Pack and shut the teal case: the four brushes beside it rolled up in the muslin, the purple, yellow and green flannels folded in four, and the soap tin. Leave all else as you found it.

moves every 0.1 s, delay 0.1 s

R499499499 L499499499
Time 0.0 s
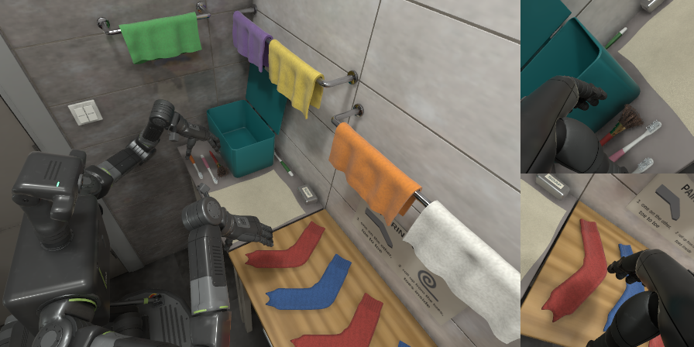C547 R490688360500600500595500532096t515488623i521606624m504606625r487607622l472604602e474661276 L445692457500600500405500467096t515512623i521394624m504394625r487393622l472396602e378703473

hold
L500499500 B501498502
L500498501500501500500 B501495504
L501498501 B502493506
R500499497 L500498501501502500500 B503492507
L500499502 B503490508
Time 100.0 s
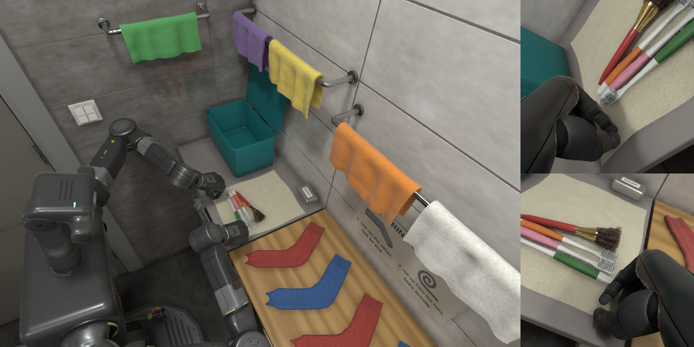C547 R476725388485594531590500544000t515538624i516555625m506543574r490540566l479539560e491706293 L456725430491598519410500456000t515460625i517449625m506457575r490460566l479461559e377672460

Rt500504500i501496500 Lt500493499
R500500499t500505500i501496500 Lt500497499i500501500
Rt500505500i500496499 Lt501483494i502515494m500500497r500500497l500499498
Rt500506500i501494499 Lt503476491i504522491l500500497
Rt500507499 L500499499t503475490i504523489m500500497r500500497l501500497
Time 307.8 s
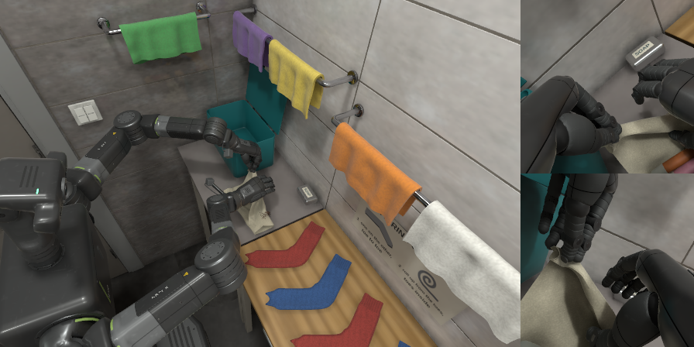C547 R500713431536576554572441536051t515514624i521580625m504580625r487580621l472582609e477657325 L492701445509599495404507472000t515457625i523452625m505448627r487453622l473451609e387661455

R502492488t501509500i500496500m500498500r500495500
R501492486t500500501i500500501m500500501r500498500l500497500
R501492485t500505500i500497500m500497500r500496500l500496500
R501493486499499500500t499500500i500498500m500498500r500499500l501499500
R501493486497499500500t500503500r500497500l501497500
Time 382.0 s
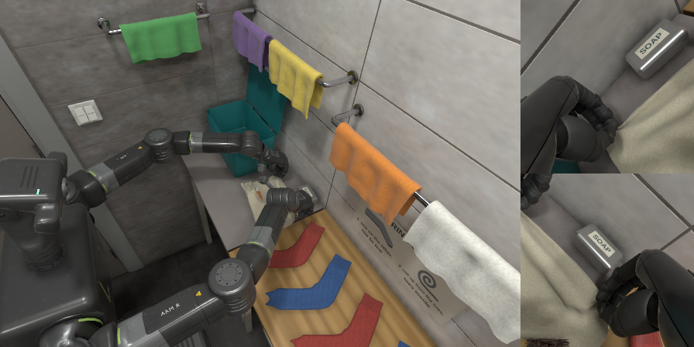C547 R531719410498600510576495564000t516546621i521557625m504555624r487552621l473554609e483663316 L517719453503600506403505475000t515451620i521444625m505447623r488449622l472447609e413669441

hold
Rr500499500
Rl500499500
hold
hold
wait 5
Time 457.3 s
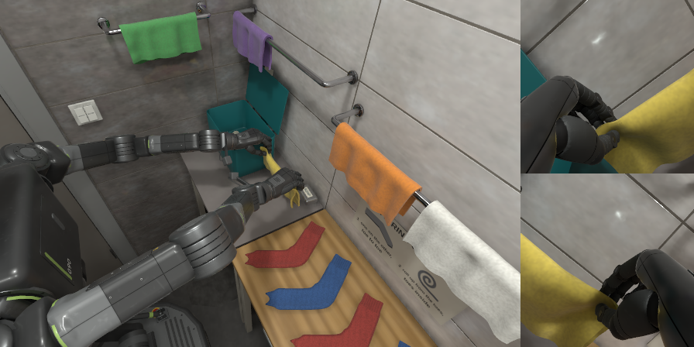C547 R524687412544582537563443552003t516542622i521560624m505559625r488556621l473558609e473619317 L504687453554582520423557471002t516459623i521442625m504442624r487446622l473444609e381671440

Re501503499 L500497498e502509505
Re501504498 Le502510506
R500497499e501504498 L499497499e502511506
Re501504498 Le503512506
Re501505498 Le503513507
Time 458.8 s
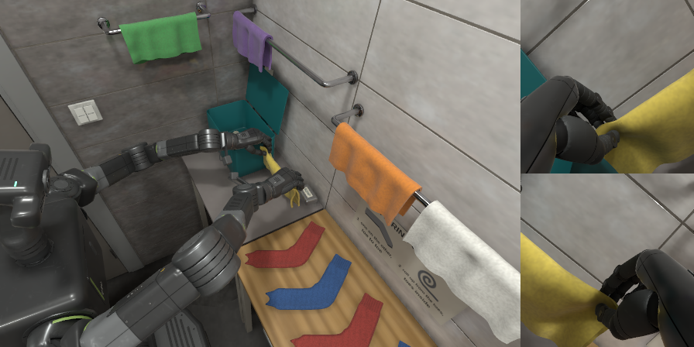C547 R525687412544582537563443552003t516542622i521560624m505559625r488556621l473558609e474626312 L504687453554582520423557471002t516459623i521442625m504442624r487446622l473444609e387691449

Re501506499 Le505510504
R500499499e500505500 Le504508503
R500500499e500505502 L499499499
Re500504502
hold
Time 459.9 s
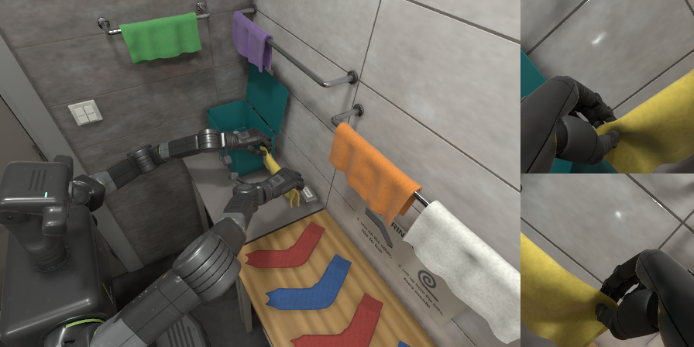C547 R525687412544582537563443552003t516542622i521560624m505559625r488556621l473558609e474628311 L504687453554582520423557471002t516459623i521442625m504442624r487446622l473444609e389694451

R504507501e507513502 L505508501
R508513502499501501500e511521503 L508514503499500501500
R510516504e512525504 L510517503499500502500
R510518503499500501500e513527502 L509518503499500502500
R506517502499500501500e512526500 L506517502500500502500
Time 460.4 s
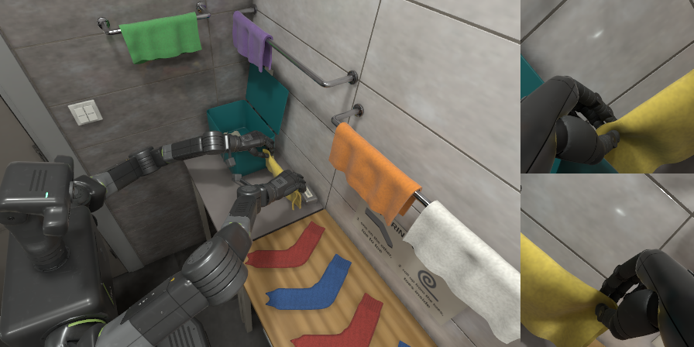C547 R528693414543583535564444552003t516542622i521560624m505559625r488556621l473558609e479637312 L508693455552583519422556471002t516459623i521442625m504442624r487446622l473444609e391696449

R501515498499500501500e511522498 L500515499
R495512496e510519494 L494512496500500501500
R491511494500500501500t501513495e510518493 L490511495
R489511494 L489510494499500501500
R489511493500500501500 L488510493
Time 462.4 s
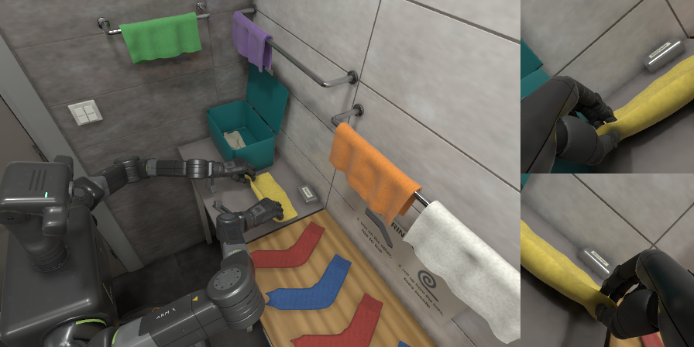C547 R508718404539586532567449555003t516542622i521560624m505559625r488556621l473557609e487651307 L488718445547586517419550470002t516459623i521442625m504442624r487446622l473444609e370707450

R490506493 L490506494
R491505494 L490505494e491498502
R492504495 L492504495
R494502496 L494502496
hold
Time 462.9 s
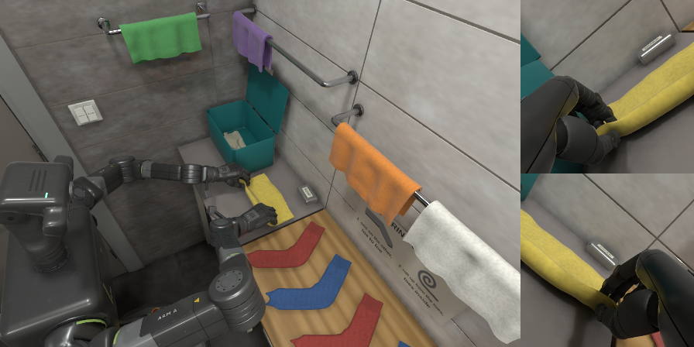C547 R503721402539587532567450555003t516542622i521560624m505559625r488556621l473557609e487653306 L483722443547586517419550470002t516459623i521442625m504442624r487446622l473444609e366707450

R498499498
R499499499
hold
hold
R499499498 L499498498t500488495i499508497m501503499
L498498498t500490496i499508498
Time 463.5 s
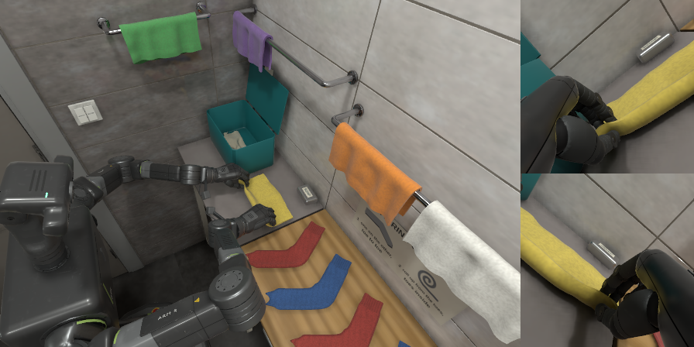C547 R503722402539587532567450555003t516542622i521560624m505559625r488556621l473557609e487653306 L483722443547586517419550470002t516459623i521442625m504442624r487446622l473444609e366707450

R498498498t500508497i500493498m500497499r500501500l500501500 L497498498t500494498i500505499m500502500r500499500l500498500
R497498498t499497500i500499500m500501500r500505500l500505500 L497498498t499502500i500501500m500499501r500495500l500495500
R497498498t499490502i500502501m499503501r500507500l500507500 L497498498t499509501i500496500m500496501r500492500l500494500
R498498498t499490502i500503501l500506500 L497497498t499507501i500497500m500498500r500494500l500495500
R498498498t499488502i500506501m500505501r500506500l500506500 L497497498t499511501i500493500m500494500r500492500l500493500
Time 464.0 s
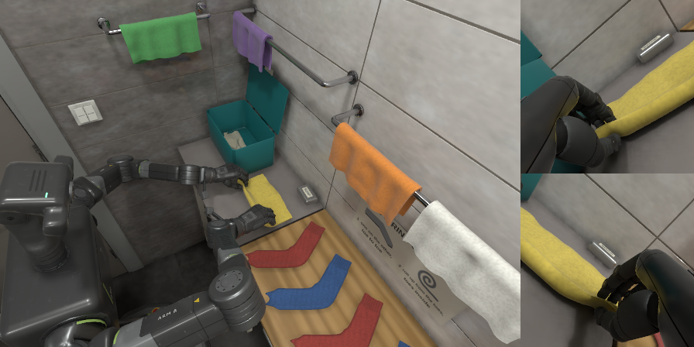C547 R502721401539587532567450555013t515534624i521562625m504562625r488562621l473564609e487653306 L481721442547586517419550470012t515466624i521440625m504439625r487440622l473439609e365707451

R498498498t500495501i500502500m500502500r500502500l500503500 L497497498t500504500i500497500m500498500r500497500l500496500
R498498498t500495500i500504500m500505500r500505500l500505500 L498498498t500506500i500494500m500494500r500494500l500493500
R497498497t500500499i500501500m500501500r500501500l500501500 L498498498t500501500i500498500m500498500r500498500l500497500
R496497497t500496500i500505500m500505500r500505500l500505500 L497498497t500505500i500495500m500494500r500494500l500494500
R496497497 L495497497
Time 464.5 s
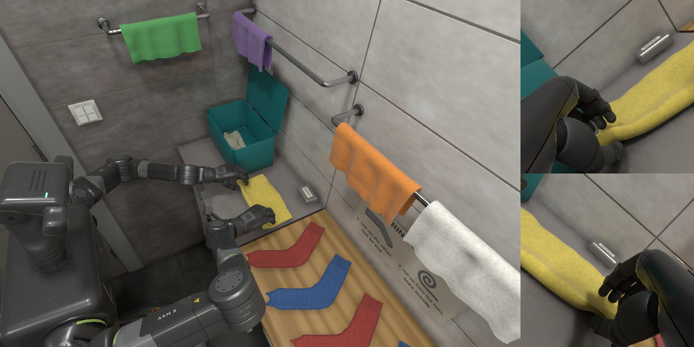C547 R501721400539587532567450555025t515527624i521567626m504567626r488567621l473569609e487652306 L480721442547587517419550470025t515473624i521433625m504433625r487433622l473431609e364706451

R494496496 L493495496i500497500
R491495494 L491495494
R489494493 L489494493
R489494493 L489493493
R489491494 L489490494
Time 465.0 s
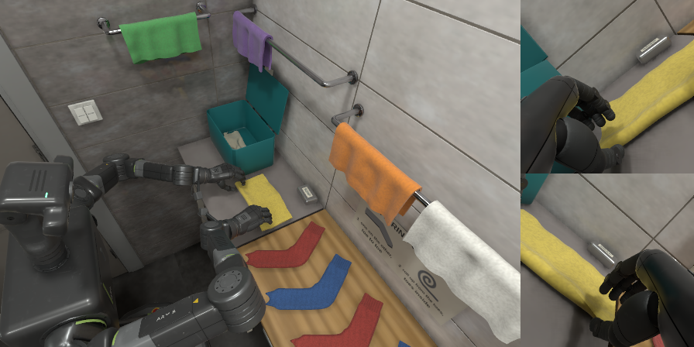C547 R497719398539587532567450555031t515524625i521570626m504570626r488570621l473572609e487650305 L476719439547586517419550470031t515476624i521430625m504430625r487429622l473428609e360705451

R490486495 L490487494
R491479495 L491480495
R492473495 L493472496
R493468496e494476493 L494467496e502493504
R494468496 L495467496e505485506
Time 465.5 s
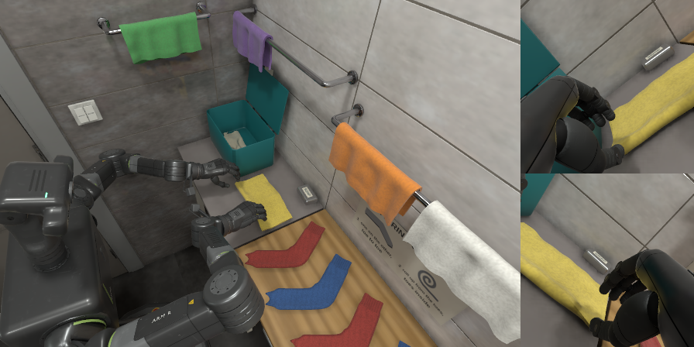C547 R492708396539587532567450555031t515524625i521570626m504570626r488570621l473572609e486643303 L472708438547586517419550470031t515476624i521430625m504430625r487429622l473428609e360701453

R496473496 L496473496
R497479497 L497479497
R498489498 L498489497
hold
L499498499
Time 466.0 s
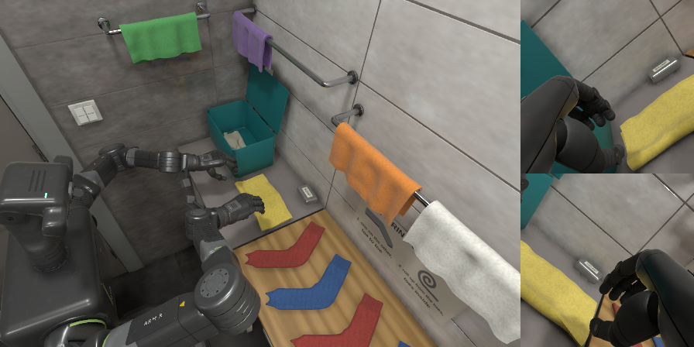C547 R491700396539587531567450555031t515524625i521570626m504570626r488570621l473572609e484637300 L471700437547587517419550470031t515476624i521430625m504430625r487429622l473428609e361696455

hold
hold
R499496498 L500496499
R499491498e500498498 L499491499e501499497
R499484499501500499500e500494496 L499484498e501496494
R499478498e498488496 L499478498e500490492
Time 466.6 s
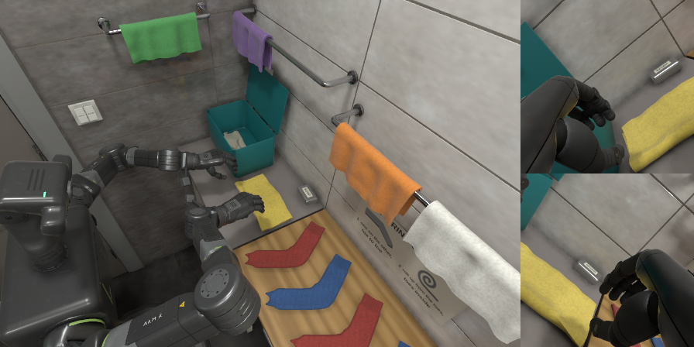C547 R491697396539586532567450555031t515524625i521570626m504570626r488570621l473572609e484635299 L470697437547586517419550470031t515476624i521430625m504430625r487429622l473428609e361696454

R499474498e497483495 L499474498501500500500e500486492
R500470499e496480494 L499470498e502483493
R500472499e496481495 L500471499e502483494
R500474499e496481496 L500474499e501483494
R500476499e496481497 L500476499e499482494
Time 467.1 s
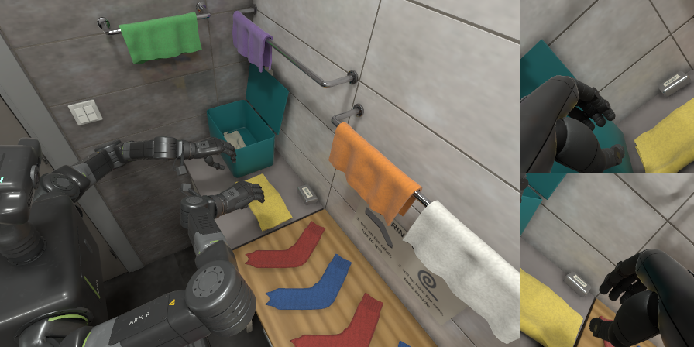C547 R491683395539586532567449554031t515524625i521570626m504570626r488570621l473572609e482626297 L470683437547586518419550470031t515476624i521430625m504430625r487429622l473428609e362687450

R500476499e497481498 L500476499e499481495
R499477498e497481498 L500478499e499481495
R499476498e497481498 L500476498e500482495
R500477499e498481498 L500476499e500482495
R500477499e498482498 L500477499e500482495
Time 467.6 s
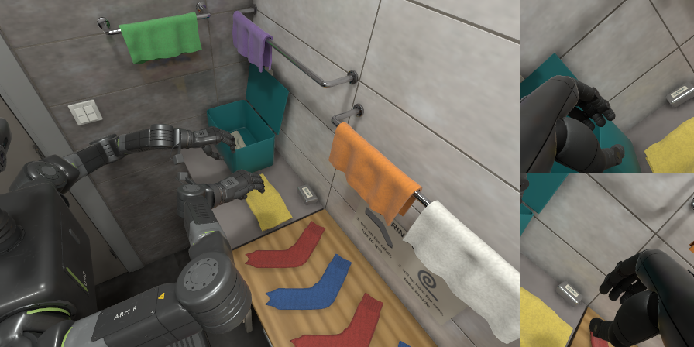C547 R491671396539586532567449554031t515524625i521570626m504570626r488570621l473572609e481616296 L470671437547586518419550470031t515476624i521430625m504430625r487429622l473428609e362677448

R500478499e498482499 L500478499e500482495
R500477499e499482498 L500477498e500482495
R500478498e500483498 L499478498e501483495
R500480498500500500500e500484498 L500479499e501485495
R500484498e501487499 L500483499e500487494
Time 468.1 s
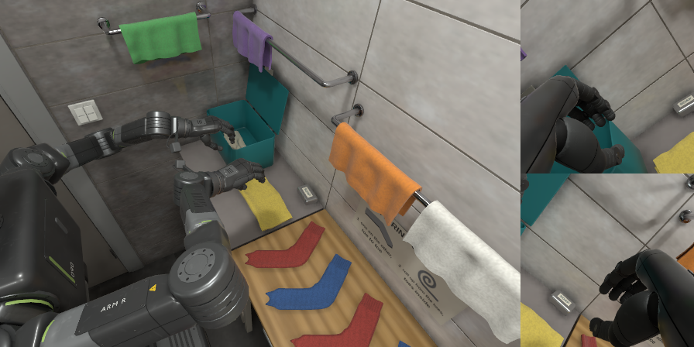C547 R491661396539586532567449555031t515524625i521570626m504570626r488570621l473572609e480607295 L470661437547586518419550470031t515476624i521430625m504430625r487429622l473428609e363669445

R500490499e502494500 L500490499e500494494
R500495499500500500500e502500500 Le500500496
hold
L499497499500500500500
L499497498
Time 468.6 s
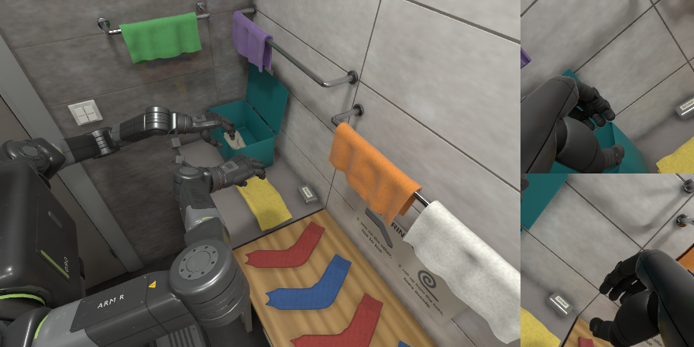C547 R491659396539586532567450555031t515524625i521570626m504570626r488570621l473572609e481606295 L471659437547586517419550470031t515476624i521430625m504430625r487429622l473428609e363668444

hold
hold
B507500500
B520500500
B531500500
R507503502 B534500500
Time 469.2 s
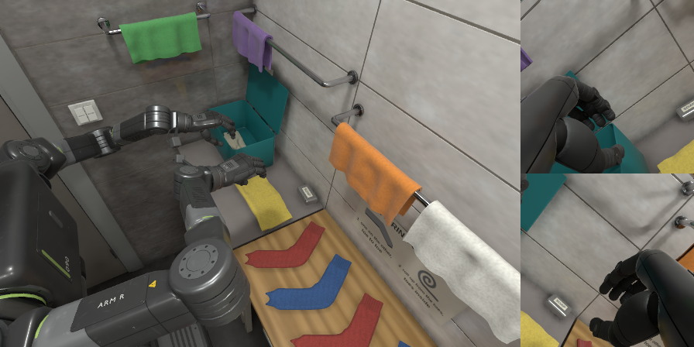C547 R494658397540586532566449555031t515524625i521570626m504570626r488570621l473572609e487606298 L474658438548586518419551470031t515476624i521430625m504430625r487429622l473428609e370668447

B528500500
B515500500
hold
hold
hold
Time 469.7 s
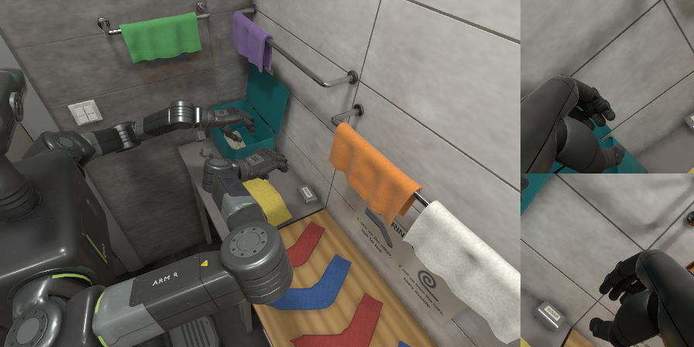C547 R505659402539586532567450555031t515524625i521570626m504570626r488570621l473572609e494605301 L484659444547587517419550470031t515476624i521430625m504430625r487429622l473428609e375667451

hold
hold
hold
hold
hold
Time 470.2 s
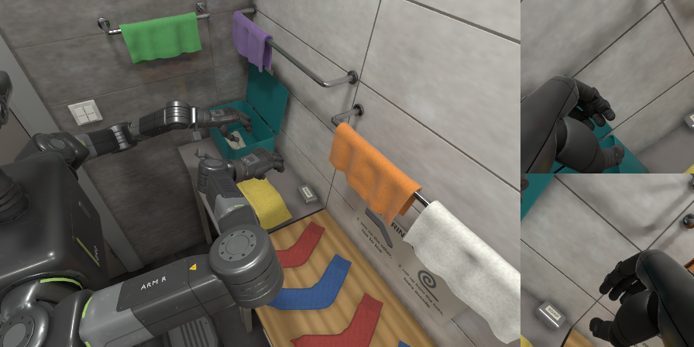C547 R505659403539587532567450555031t515524625i521570626m504570626r488570621l473572609e494606301 L485659444547587517419550470031t515476624i521430625m504430625r487429622l473428609e376668450

hold
hold
R500499495500499500500 L502502498500503501500t500501500l500499500
R499499492500498500500t500499500i500501500m500501500r500501500l500501500 L504506496500507503500i500499500m500499500r500499500
R498497486501497500500t500498500 L504510494501511505500
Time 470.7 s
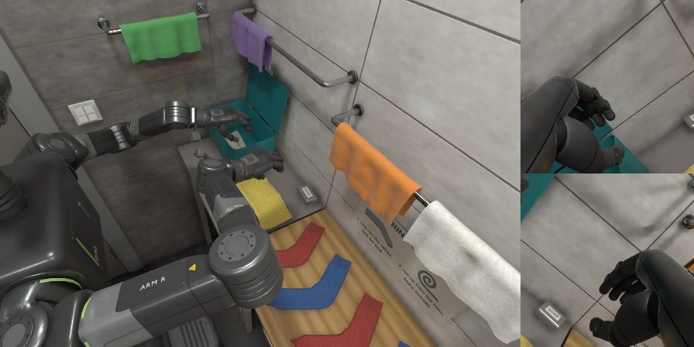C547 R504659401539586532566450555031t515524625i521570626m504570626r488570621l473572609e494606299 L484659443547587516418549472031t515476624i521430625m504430625r487429622l473427609e376667451

R496496483501497500500t500499500 L505512493501514506500t500501500i500498500m500499500r500499500l500499500
R496496481500496499500t500499500i500501500m500501500r500501500l500501500 L505513492500516507500i500499500m500499500
R496497481500496499500t500499500i500501500m500502500r500502500l500502500 L506513493500517507500t500502500i500499500m500498500r500499500l500498500
R496497482501496500500t500498500i500502500 L506513493500517507500i500499500m500499500
R496496482501496500500 L506514493501516507500m500499500r500498500
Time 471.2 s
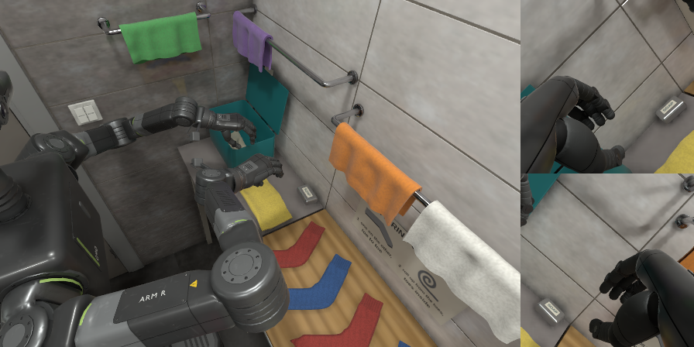C547 R503657394538586535562448559034t515522625i521571626m504572626r488572621l472574609e496605290 L487667440539592506408539495035t514478624i521428625m504428625r487428622l472426609e376663453

R497496481500496500500m500501500r500501500l500501500 L506514493501516507500i500499500
R496496481500496500500t500498500i500501500r500501500l500501500 L506514492500516506500t501502500i500499500m500499500l500499500
R496496481500496500500m500501500l500501500 L506514492500516506500i500499500m500499500
R496497482501496500500i500501500m500501500r500501500l500502500 L506514492500516507500i500498500m500498500r500499500l500498500
R497497482501496499500i500501500m500501500r500501500 L507513492501516507500t500501500
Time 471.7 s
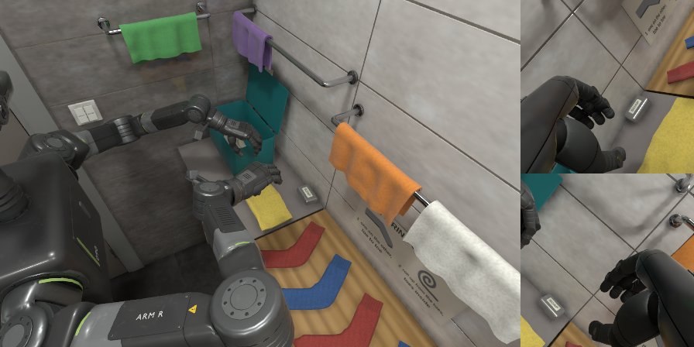C547 R501656385535585538558448563038t515520625i521573626m504573626r488574621l472576609e496604278 L490675436528596497407528522038t515480624i521427625m504427625r487426622l472424609e383661453

R497497481501496499500t500499500i500502500m500502500r500502500 L507514492501517507500t500501500r500498500
R496496481500496500500l500501500 L507515492501517507500
R496496482500496500500 L506515493501516506500
R495496484501495500500 L506517492502516505500
R495497485501495499500 L506518492503517504500
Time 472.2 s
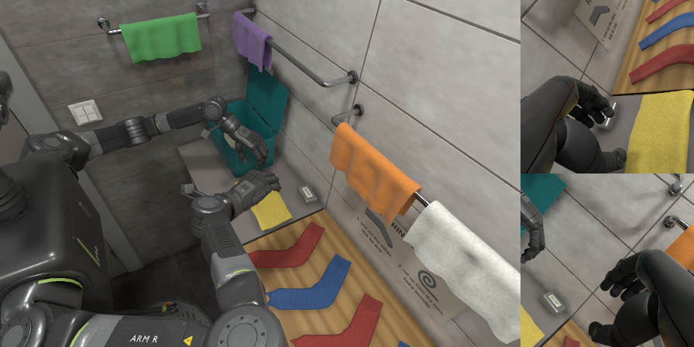C547 R499655376533585542553447566041t514519625i521575626m504575626r488576621l472577609e495605267 L493683433515599492414517549041t515481624i521425625m504425625r487424622l472423609e393661450

R495497485501495499500 L507520492503517504500
R496497485501495499500 L507519493503517503500
R496497485501495499500 L507521493504517503500
R495497485502495499500 L507520493504517503500
R495497486502495500500e495512477 L507521493504517504500
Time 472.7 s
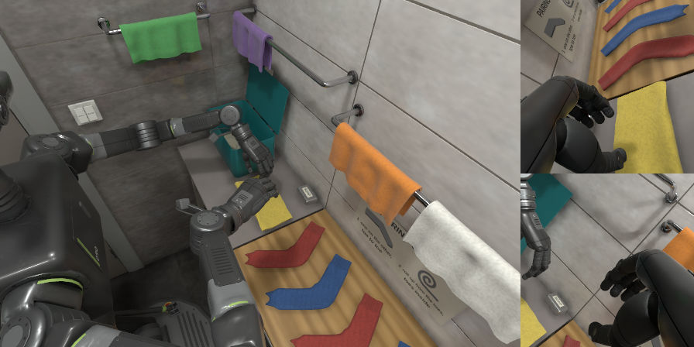C547 R497654370531583546546445570041t514519625i521575626m504575626r488576621l472578609e493607256 L497694429507600495432509573041t515481624i521425625m504425625r487424622l472423609e405661444

R495497486501495500500e495516476 L507520493504517504500
R496497487501495499500e495515476 L506521493504516503500
R496497487501496499500e494512479 L505520494504515502500
R496497490501496500500e494509483 L503522496502510502500
R496499493500497500500e496507487 L501521498
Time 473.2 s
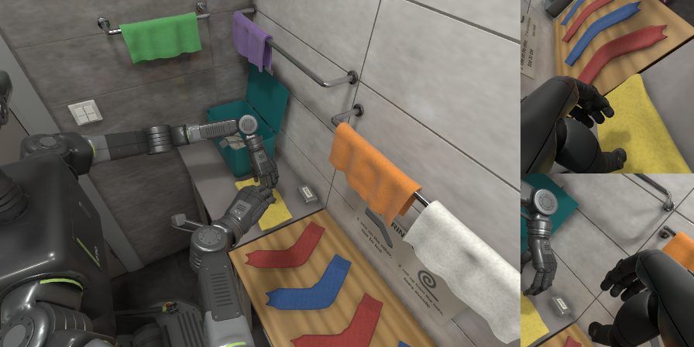C547 R495653363528582550539443572041t514519625i521575626m504575626r488576621l472578609e490613245 L500705426500600500455500589041t515481624i521425625m504425625r487424622l472423609e417660437

R497499495500498500500e497506490 L499522499
R497499495500498500500e496506493 L498522500
R497499495500498500500e497508491 L498523500
R497498495500498500500e497507491 L499521500
R498498496e498506493 L500517499
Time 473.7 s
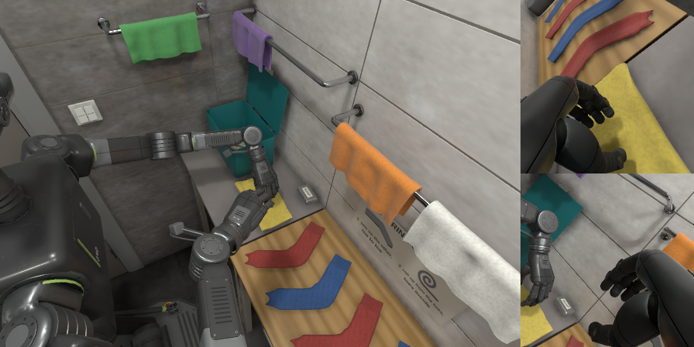C547 R494652360525582551537443573041t514519625i521575626m504575626r488576621l472578609e489617240 L500717426499600500456500590041t515481624i521425625m504425625r487424622l472423609e418662433

R499501497500499500500 L499514500
L499505500
L499501500
hold
hold
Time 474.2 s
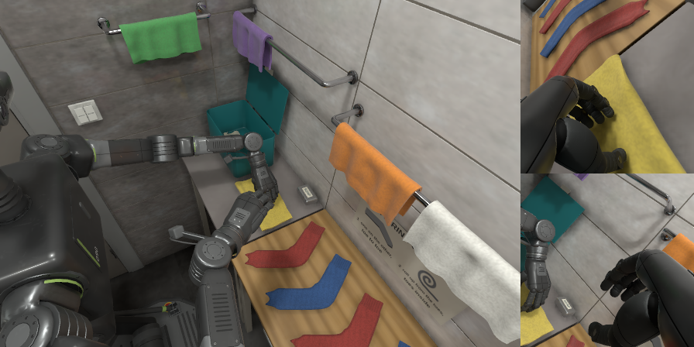C547 R494652360525582552536443574041t514519625i521575626m504575626r488576621l472578609e488618239 L500722426500600500456500590041t515481624i521425625m504425625r487424622l472423609e419664432

hold
hold
R498499500
R497499501 L499499501
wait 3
R499499500
L499500500
L499502500
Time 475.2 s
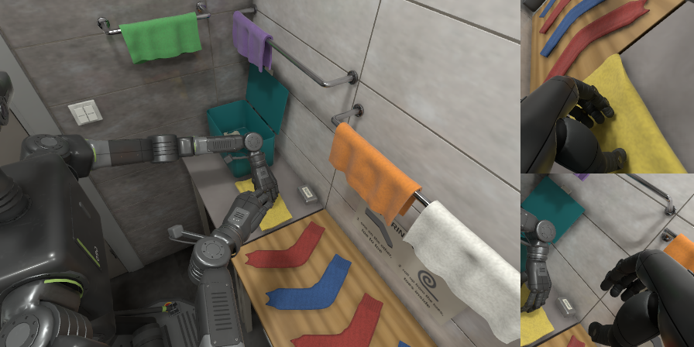C547 R493652360525582552536443574041t514519625i521575626m504575626r488576621l472578609e488618240 L500722426500600500456500590041t515481624i521425625m504425625r487424622l472423609e419664432

L499503500
L498503500
hold
hold
Lt500501500
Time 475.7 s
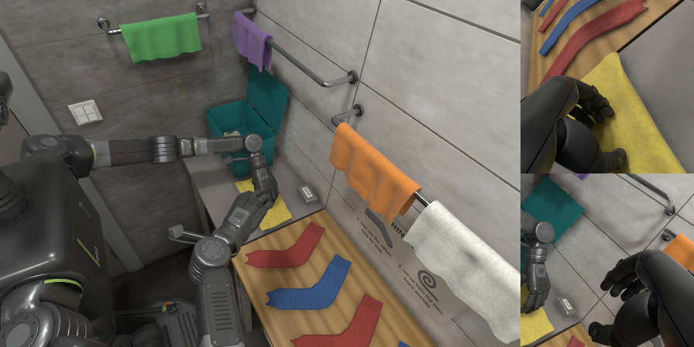C547 R493652360525582552536443574041t514519625i521575626m504575626r488576621l472578609e488618240 L500723426500600500456500590042t515481625i521425625m504425625r487424622l472423609e419664432

hold
Lm500499500
hold
hold
Lt500501501i500499500
L499500500
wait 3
L498500500
L498501500
Lt500501499
L499501500
hold
L499501500t500502500
hold
Li500500501
L499501500i500500501m500500501
